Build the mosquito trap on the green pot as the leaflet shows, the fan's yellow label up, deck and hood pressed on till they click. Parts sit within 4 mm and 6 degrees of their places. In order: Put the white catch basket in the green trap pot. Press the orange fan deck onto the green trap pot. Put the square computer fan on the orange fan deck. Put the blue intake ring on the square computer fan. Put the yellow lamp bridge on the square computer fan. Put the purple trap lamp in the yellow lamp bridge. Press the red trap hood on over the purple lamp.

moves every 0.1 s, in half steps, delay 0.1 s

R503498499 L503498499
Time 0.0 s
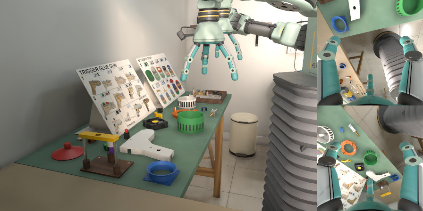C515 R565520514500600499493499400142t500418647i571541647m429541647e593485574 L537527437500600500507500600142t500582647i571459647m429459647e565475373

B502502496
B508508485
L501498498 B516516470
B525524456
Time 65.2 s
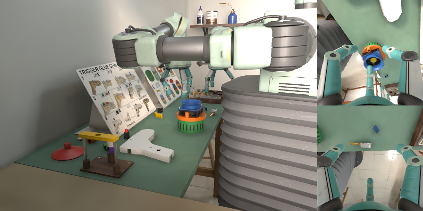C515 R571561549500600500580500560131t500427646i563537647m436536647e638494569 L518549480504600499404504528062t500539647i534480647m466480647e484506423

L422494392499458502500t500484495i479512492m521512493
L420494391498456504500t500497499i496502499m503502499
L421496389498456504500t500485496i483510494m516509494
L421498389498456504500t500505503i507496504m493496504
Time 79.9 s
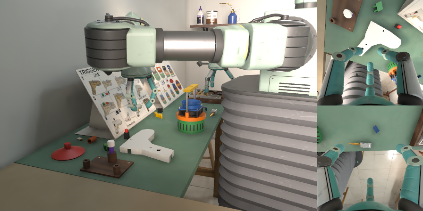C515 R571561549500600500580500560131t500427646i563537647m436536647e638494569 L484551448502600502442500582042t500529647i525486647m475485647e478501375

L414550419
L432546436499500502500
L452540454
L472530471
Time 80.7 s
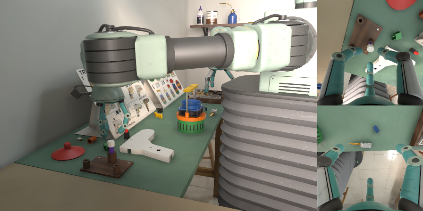C515 R571561549500600500580500560131t500427646i563537647m436536647e638494569 L463565429501600501442500582042t500529647i525486647m475485647e482506360

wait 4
L502496501
hold
hold
L502498501
hold
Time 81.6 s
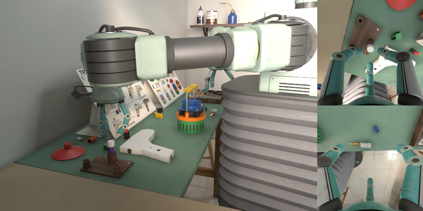C515 R571561549500600500580500560131t500427646i563537647m436536647e638494569 L463566429500600500442500582042t500529647i525486647m475485647e482507360

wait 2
L501510498t500497499i498501499m502501499
L498522499t500494498i493504498m506504498
L498536499t500496500i496502500m503502500
L498540499t500498499i497502499m503502499
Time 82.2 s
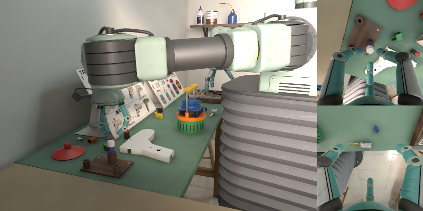C515 R571561549500600500580500560131t500427646i563537647m436536647e638494569 L463568429500600500442500582034t500525646i522487646m478487646e482507361

L501536498t500494498i493504497m507504497
L501526498t500498500i498501500m502501500
L503514499t500495499i494503498m505503498
Lt500503501i503498502m496498502
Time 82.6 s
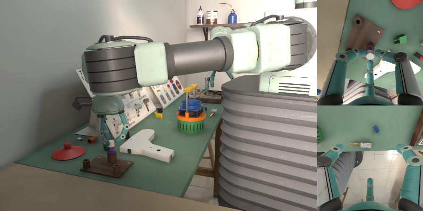C515 R571561549500600500580500560131t500427646i563537647m436536647e638494569 L463574429500600500442500582025t500521645i517490645m482490645e482511361

Lt500503501i504498502m497498502
Lt500499501i500500502m500500502
Lt500497501i497502501m503501501
Lt500496500m504502500
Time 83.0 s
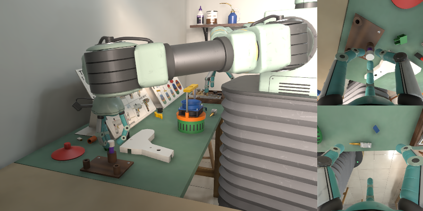C515 R571561549500600500580500560131t500427646i563537647m436536647e638494569 L463575429500600500442500582028t500521646i519489647m480489647e482511361

Lt500495500i495503500m505503500
Lt500495500i495503500m504503500
Lt500495500i495503500m504503500
Lt500498499i495503498m504502498
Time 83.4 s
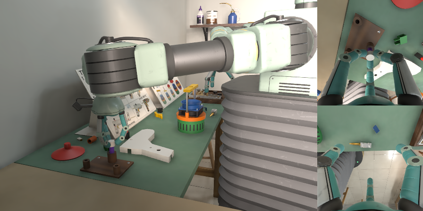C515 R571561549500600500580500560131t500427646i563537647m436536647e638494569 L463574429500600500442500582019t500517647i515491648m484491647e482511361

L501498498t500494496i490506494m509505494
Lt500490494i486508490m514508491
Li486508491
Li487507492m513507493
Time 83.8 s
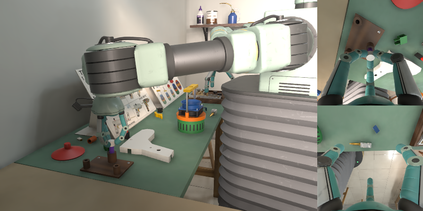C515 R571561549500600500580500560131t500427646i563537647m436536647e638494569 L463575429500600500442500582016t500517646i513492646m485492646e482511361

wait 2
L501484498
L501470498
L503454499
L503448499
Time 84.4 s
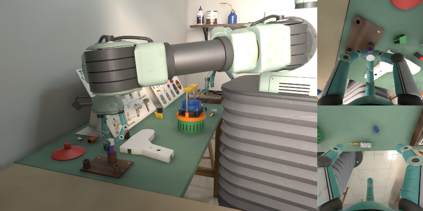C515 R571561549500600500580500560131t500427646i563537647m436536647e638494569 L463573429500600500442500582016t500516646i513492646m485492646e482510361

L505442503
L513438509
L532432529
L553428549
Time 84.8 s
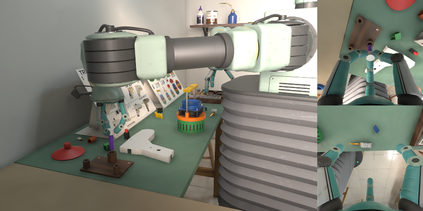C515 R571561549500600500580500560131t500427646i563537647m436536647e638494569 L463565429500600501442500582016t500516646i513492646m485492646e482506361

L570426568
L581430578
L587434583
L589438584
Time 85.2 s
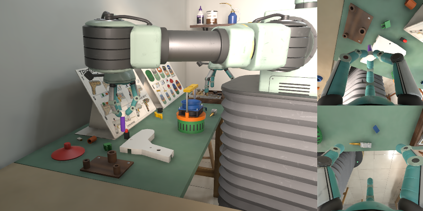C515 R571561549500600500580500560131t500427646i563537647m436536647e638494569 L472554438500600501442500582016t500516646i513492646m485492646e480500369

L590442585
L591444584
L592446586
L592446586
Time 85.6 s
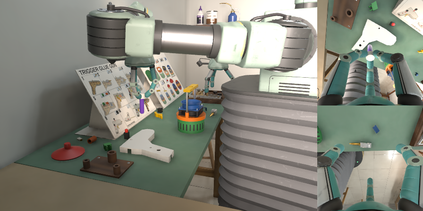C515 R571561549500600500580500560131t500427646i563537647m436536647e638494569 L488542454500600500442500582016t500516646i513492646m485492646e478495385

L592446586
L590448585
L590448585e529474618
L592450586
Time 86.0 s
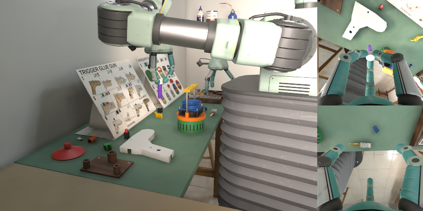C515 R571561549500600500580500560131t500427646i563537647m436536647e638494569 L502535467500600500442500582016t500516646i513492646m485492646e480489404

L594454587
L594458587
L591470584
L587482579
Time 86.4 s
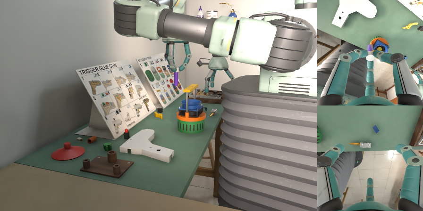C515 R571561549500600500580500560131t500427646i563537647m436536647e638494569 L519526484500600500442500582016t500516646i513492646m485492646e487484424

L569500562
L549514545
L526522523
L511520508
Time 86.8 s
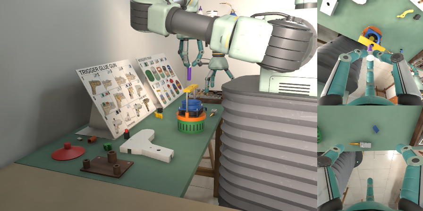C515 R571561549500600500580500560131t500427646i563537647m436536647e638494569 L532525497500600500442500582016t500516646i513492646m485492646e495482439

L504512500
hold
L502500496
hold
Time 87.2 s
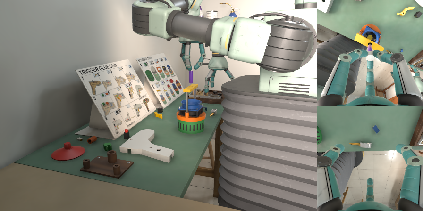C515 R571561549500600500580500560131t500427646i563537647m436536647e638494569 L533528498500600500442500582016t500516646i513492646m485492646e496485440

hold
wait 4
L498498495
hold
hold
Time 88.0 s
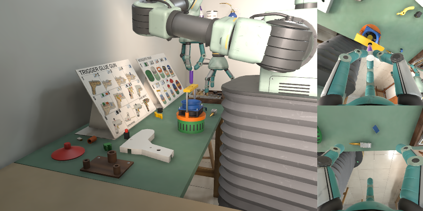C515 R571561549500600500580500560131t500427646i563537647m436536647e638494569 L533528498500600500442500582016t500516646i513492646m485492646e496485440

hold
Lt500490495i487507493m513506494
hold
hold
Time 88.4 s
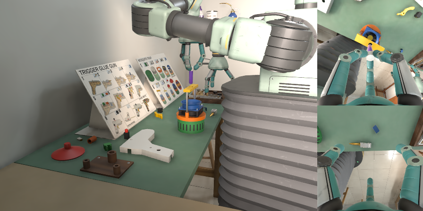C515 R571561549500600500580500560131t500427646i563537647m436536647e638494569 L533528498500600500442500582016t500516646i513492646m485492646e495485440

L502508496503500499500
L502518496505500498500
L502522496e491536500
L499520497e492530498
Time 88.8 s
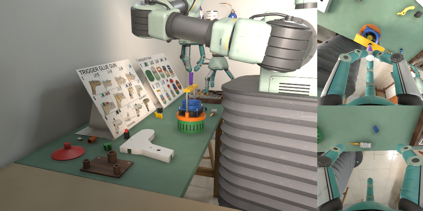C515 R571561549500600500580500560131t500427646i563537647m436536647e638494569 L533530498501600501442499582016t500516646i513492646m485491646e495486440

L499512497
hold
hold
hold
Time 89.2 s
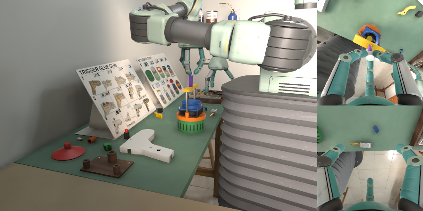C515 R571561549500600500580500560131t500427646i563537647m436536647e638494569 L533533498501600503442499582016t500516646i513492646m485491646e494490440

hold
L502508496
L502520496
L502534496
L499540497
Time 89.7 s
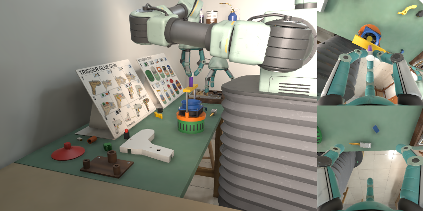C515 R571561549500600500580500560131t500427646i563537647m436536647e638494569 L533535498501600503442498582016t500516646i513492646m485491646e494491440

L499542497
L501540498
L502532496
L502522496t500493497i490506495m510505495
